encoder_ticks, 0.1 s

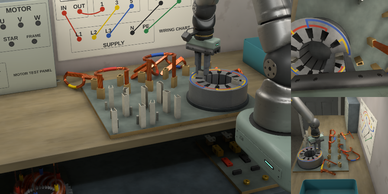R joints 83 28 -5 117 3 35 -121, 63 -449 904, -1 -1 -100, 51 -86 0, 22. Torso joints 532. Base. Camera 739 982 1532, -28 -86 -42, -95 32 -2
2990,2367,1993,3380,2085,2442,677,22,532,0,0,2048

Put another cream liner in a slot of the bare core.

2991,2373,1994,3380,2086,2437,676,20,531,0,0,2048
